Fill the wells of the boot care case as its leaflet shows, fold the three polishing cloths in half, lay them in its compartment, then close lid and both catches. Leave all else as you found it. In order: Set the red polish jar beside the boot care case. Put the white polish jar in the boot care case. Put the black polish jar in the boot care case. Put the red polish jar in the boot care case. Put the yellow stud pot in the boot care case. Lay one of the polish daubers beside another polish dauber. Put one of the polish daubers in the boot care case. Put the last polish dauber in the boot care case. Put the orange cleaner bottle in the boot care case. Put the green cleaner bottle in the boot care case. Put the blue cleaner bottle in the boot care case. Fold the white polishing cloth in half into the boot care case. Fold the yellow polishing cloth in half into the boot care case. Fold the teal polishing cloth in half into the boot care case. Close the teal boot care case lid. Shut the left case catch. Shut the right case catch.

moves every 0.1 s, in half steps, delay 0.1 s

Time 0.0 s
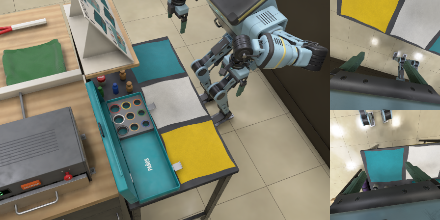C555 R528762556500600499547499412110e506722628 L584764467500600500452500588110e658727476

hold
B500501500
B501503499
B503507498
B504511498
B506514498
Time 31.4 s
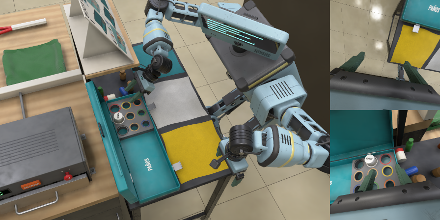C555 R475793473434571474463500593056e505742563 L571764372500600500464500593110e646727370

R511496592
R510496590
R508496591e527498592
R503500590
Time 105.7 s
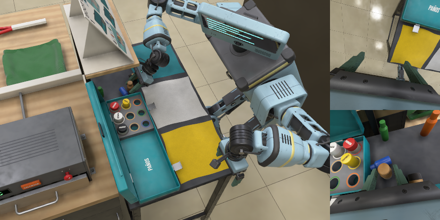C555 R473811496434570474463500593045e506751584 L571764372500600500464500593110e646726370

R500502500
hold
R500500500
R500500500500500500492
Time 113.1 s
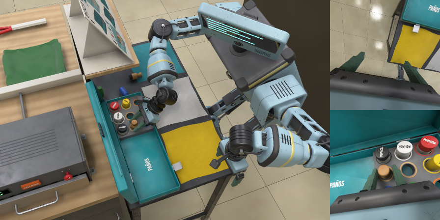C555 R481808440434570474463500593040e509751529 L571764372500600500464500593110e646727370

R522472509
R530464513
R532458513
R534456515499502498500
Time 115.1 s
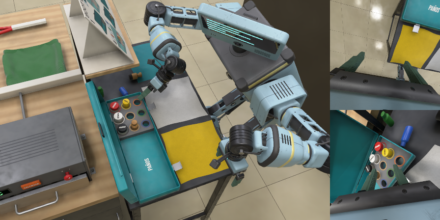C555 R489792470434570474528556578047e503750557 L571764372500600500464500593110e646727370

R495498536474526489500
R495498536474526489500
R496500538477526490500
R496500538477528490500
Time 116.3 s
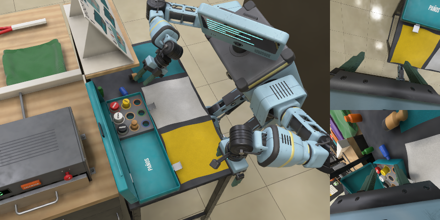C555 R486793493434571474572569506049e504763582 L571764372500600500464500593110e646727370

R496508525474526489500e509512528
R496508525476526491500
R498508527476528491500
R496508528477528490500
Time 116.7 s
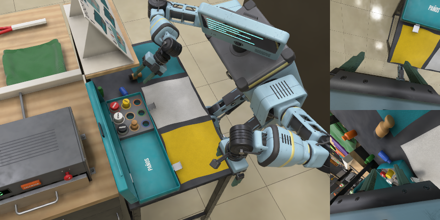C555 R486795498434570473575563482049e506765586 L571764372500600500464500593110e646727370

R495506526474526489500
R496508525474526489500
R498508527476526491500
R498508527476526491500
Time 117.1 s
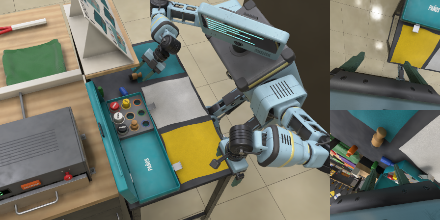C555 R485797504434571474573550453049e509770594 L571764372500600500464500593110e646727370

R496508525476528491500
R495508526474528489500
R496508525474526489500e516508531
R498508527476526491500e516504531
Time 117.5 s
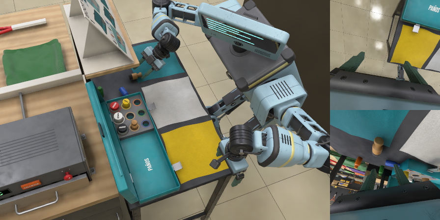C555 R484798510434570474564534431049e512773600 L571764372500600500464500593110e646727370

R498508527477526490500
R496510525477526490500
R498514524476526491500
R498522521478524491500
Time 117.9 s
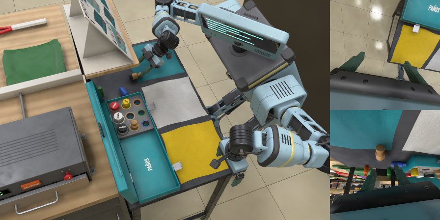C555 R484800515434571474552518417049e514774604 L571764372500600500464500593110e646727370

R499530518480522493500
R501534514482518493500
R501532512486514495500
R500520507492508496500
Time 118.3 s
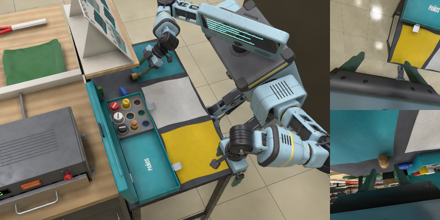C555 R484806519434570474539503408049e518778609 L571764372500600500464500593110e646727370

R500510503
R498504501499502498500
R500502500
R500500500500500500500
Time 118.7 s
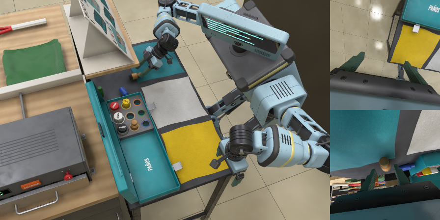C555 R484809519434571474537500407049e519779610 L571764372500600500464500593110e646727370

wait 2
R500502500
R497504500
R492510496500502500500
R488516494500502500496
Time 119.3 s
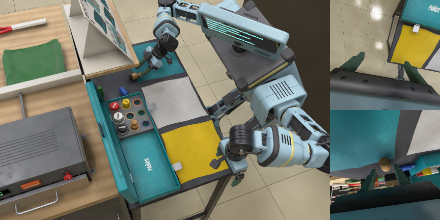C555 R483809519434571474537500407049e519780609 L571764372500600500464500593110e646727370

R486520491500502500500
R483522490500502500494
R484520492500504500500
R487518492
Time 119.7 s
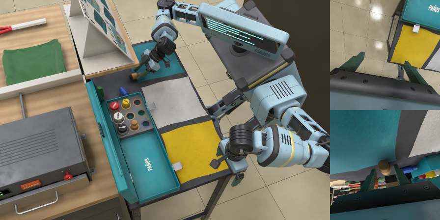C555 R480813518434571475535500406049e518782608 L571764372500600500464500593110e646727370

R491512494
R496506498
hold
hold
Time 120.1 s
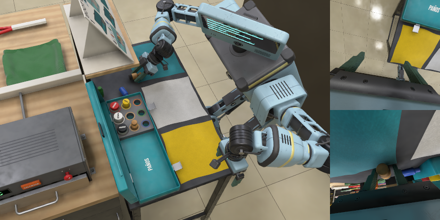C555 R478816517434571476534500406043e518783606 L571764372500600500464500593110e646727370

R500502500500502500492
hold
R499500498500500500492
hold
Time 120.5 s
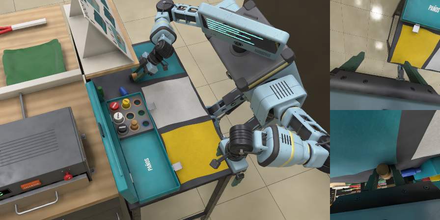C555 R478816517433571477533500406032e518783606 L571764372500600500464500593110e646727370

R500500500500500500492
hold
R500500500500500500492
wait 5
R500496500e497490500
R502490499
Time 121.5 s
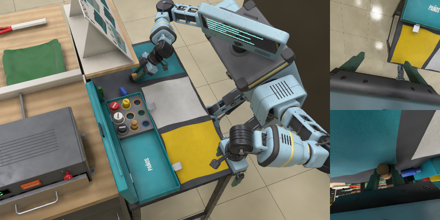C555 R478816517433571477533500406031e518783606 L571764372500600500464500593110e646727370

R500482497
R502480496
R502478496
R502480496
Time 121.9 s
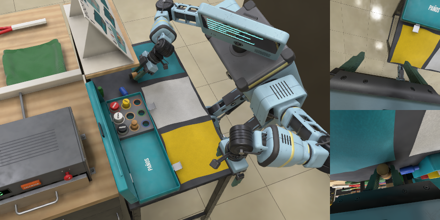C555 R478813516433571477533500406031e517781605 L571764372500600500464500593110e646727370

R502486496
R500494497
hold
hold
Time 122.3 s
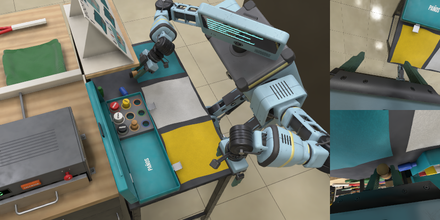C555 R479810515433571477533500406031e516781604 L571764372500600500464500593110e646727370

R500498500500498500500
R500498500503496500500
R502498499508490504500
R500498497515484506500
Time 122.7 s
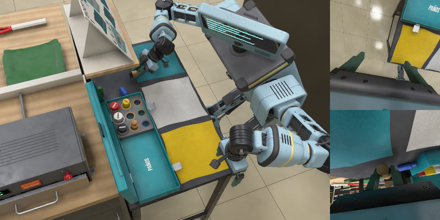C555 R479809515433571476535502406031e516780605 L571764372500600500464500593110e646727370

R502494496520478507500
R502494493523474508500
R502494493524472509500
R501494494524474509500
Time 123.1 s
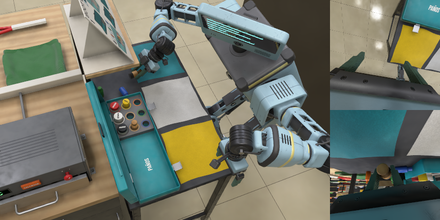C555 R479808514434571476550518415031e515779604 L571764372500600500464500593110e646727370

R502494496524474509500
R502494496524472509500
R502494496524472509500
R504494495524474509500e494480499
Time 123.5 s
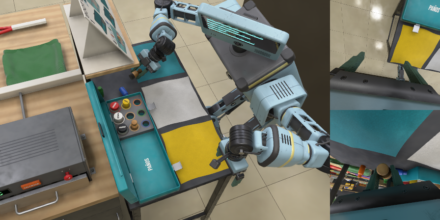C555 R479807513434571475564536432031e514776603 L571764372500600500464500593110e646727370

R502494493524474509500
R501494494524472509500
R502494496524472509500
R502494496524474509500
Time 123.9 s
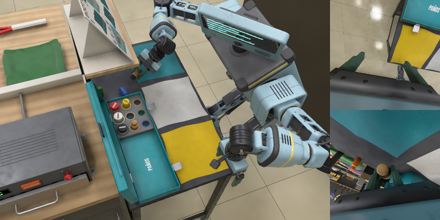C555 R480806512434571474573551454031e513773603 L571764371500600500464500593110e646727370

R504494495524474509500
R501494494523474510500
R502496493524474509500
R502496493524474509500
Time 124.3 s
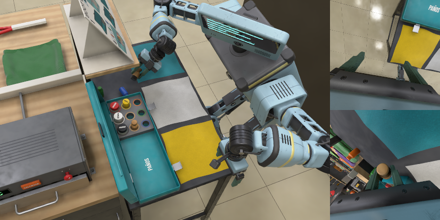C555 R480805511434570474575563479031e513771602 L571764372500600500464500593110e646727370

R502496493524474509500
R504498492524472509500
R504496492524472509500
R504498492524474509500
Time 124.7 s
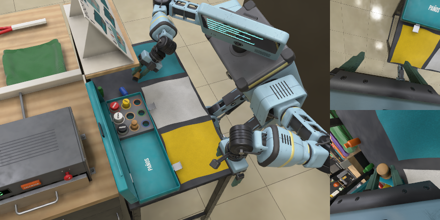C555 R481804509434571474572569507031e512768600 L571764372500600500464500593110e646727370

R502498493524474509500
R502496493524474512500e496482491
R504496492524474512500
R503496490524474509500
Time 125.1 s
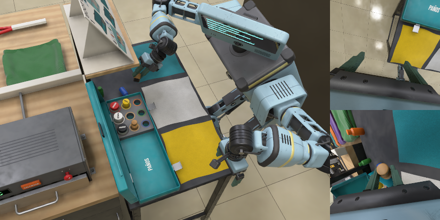C555 R482803508434570474563571533031e511766599 L571764372500600500464500593110e646727370

R504498492524474509500
R502498493524474509500
R502498493524474509500
R502496493523474510500
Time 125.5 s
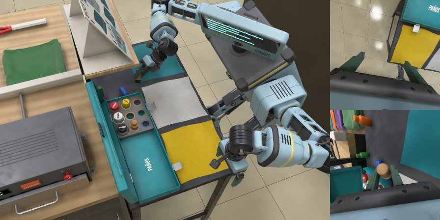C555 R482803506434571474549566557031e510763597 L571764372500600500464500593110e646727370

R502498496515484506500
hold
hold
R502498496510490503500
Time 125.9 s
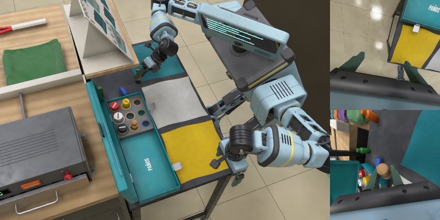C555 R482802505434571474541562567031e509761596 L571764372500600500464500593110e646727370

R502498493520478507500
R504496492526474511500
R502498493526474511500
R503496490524472509500
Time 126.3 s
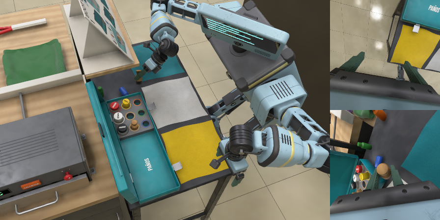C555 R483802504434571474526554580031e509760594 L571764372500600500464500593110e646727370

R502494486524472509500e496476488
R504492482524474509500
R503492478524474509500
R502492476524474509500
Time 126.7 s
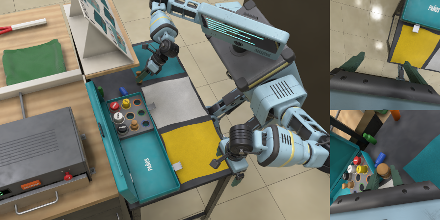C555 R484801501434571474506539592031e508755591 L571764372500600500464500593110e646727370

R500490477524474512500
R502488476524472512500
R504490475524472509500
R504490475524474509500
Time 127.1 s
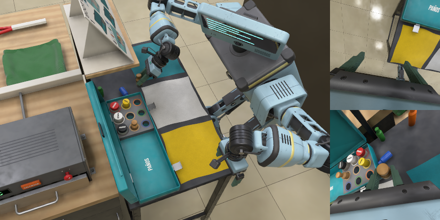C555 R484798496434570474484521596031e506752586 L571764372500600500464500593110e646727370

R502490473524476509500
R503490470520478507500
R503492460515482506500
R504496449509488506500
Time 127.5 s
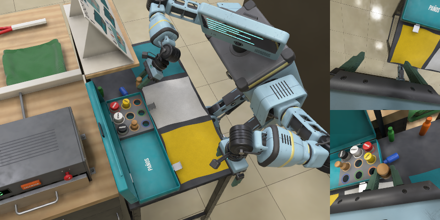C555 R485796489434571474466504594031e505747579 L571764372500600500464500593110e646727370

R504500439
R504500432e494494429
R503500430500500500500e499490426
R500500433e501494432
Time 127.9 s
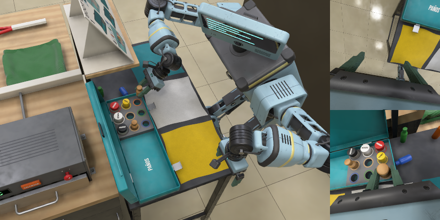C555 R485796476434570474463500593031e504746566 L571764372500600500464500593110e646727370

R496504438e502504439
R486504445
R480510453
R474512459
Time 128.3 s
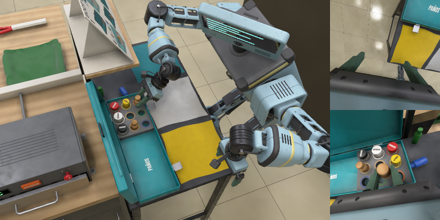C555 R483797463434571474463500593031e504746553 L571764372500600500464500593110e646727370

R472512463
R474514472
R479516478
R483516488
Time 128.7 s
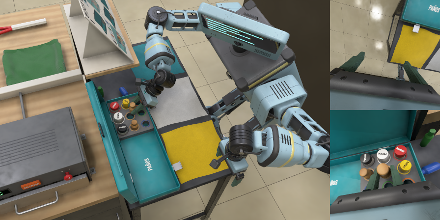C555 R477800456434570474463500593031e505750545 L571764372500600500464500593110e646727370

R487514492
R492510496
hold
hold
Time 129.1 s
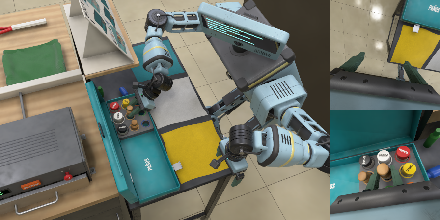C555 R475803455434570474463500593031e504751544 L571764372500600500464500593110e646727370

hold
R498500501
hold
R497504500
R497506500
R499508498
R500510500
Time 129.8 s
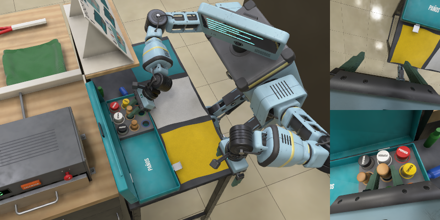C555 R475803455434570474463500593031e504752544 L571764372500600500464500593110e646727370

R500514500
R500516500
R500516500
R500512500
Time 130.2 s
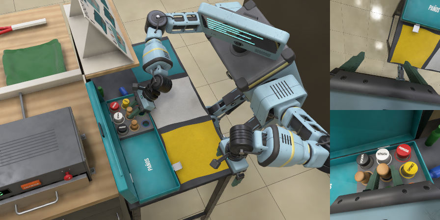C555 R475806455434570474463500593031e504753544 L571764372500600500464500593110e646727370

R500508500
hold
hold
hold
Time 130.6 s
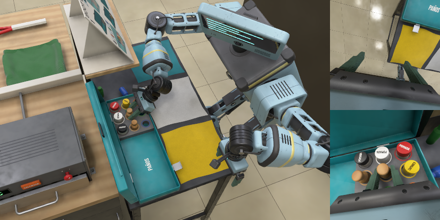C555 R475808455434570474463500593031e504754544 L571764372500600500464500593110e646727370

R500500500500500500510
hold
hold
hold
hold
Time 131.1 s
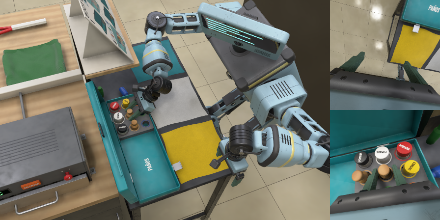C555 R475808455434570474463500593041e504754544 L571764372500600500464500593110e646727370

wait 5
R501498502
R504494502
R514484505
R524472509
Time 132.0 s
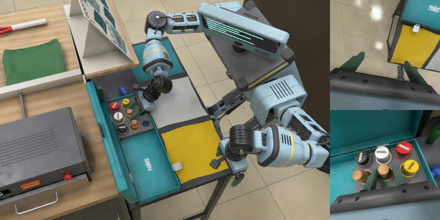C555 R476807455434570474463500593041e504754544 L571764372500600500464500593110e646727370

R531462514
R534458515
R535458516
R530462523502500499503e503468518
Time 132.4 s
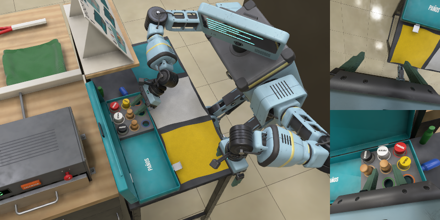C555 R482799458434570474463500593041e504749546 L571764372500600500464500593110e646727370

R509470536
R490480550
R470490567
R458498577
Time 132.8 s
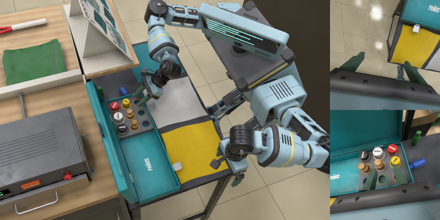C555 R483793467434571474463500593044e504745553 L571764371500600500464500593110e645727370

R451500582
R451500582500500500503
R450500583e512504589
R450502583e516502585
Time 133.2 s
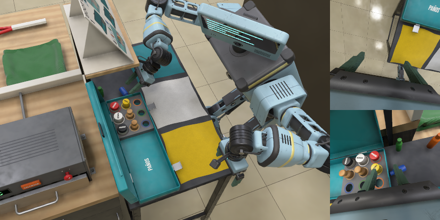C555 R473793484434571474463500593047e504746572 L571764372500600500464500593110e645727370

R451502582
R451504582
R447504580
R442504579
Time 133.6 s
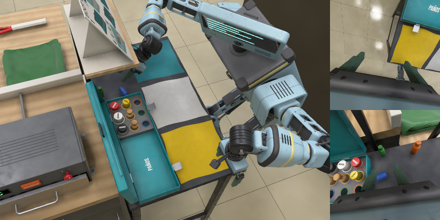C555 R463793502434571474463500593047e508748590 L571764372500600500464500593110e646727370

R438506574
R438506571
R441510564e519508536
R442514556e514506525
